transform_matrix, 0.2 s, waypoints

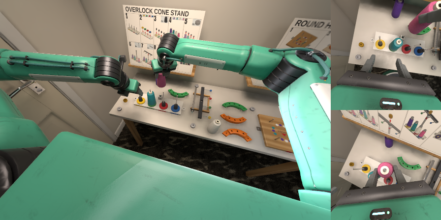R 610 179 211, 38 27 -88, 57 -82 0, 44. L 468 279 188, 46 0 -89, 0 -100 0, 62. Base. Camera 125 22 588, 56 16 -81, 27 -96 0
right matrix: 0.727 0.571 0.383 0.610 0.503 -0.821 0.271 0.179 0.469 -0.004 -0.883 0.211; gripper: 0.044
left matrix: 0.888 0.002 0.460 0.468 0.002 -1.000 0.002 0.279 0.460 -0.001 -0.888 0.188; gripper: 0.062
base: 0.000 0.000 0.000

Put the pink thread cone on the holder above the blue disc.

right matrix: 0.669 0.660 0.341 0.581 0.583 -0.751 0.309 0.131 0.460 -0.008 -0.888 0.235; gripper: 0.035
left matrix: 0.888 0.003 0.460 0.468 0.002 -1.000 0.002 0.279 0.460 -0.001 -0.888 0.188
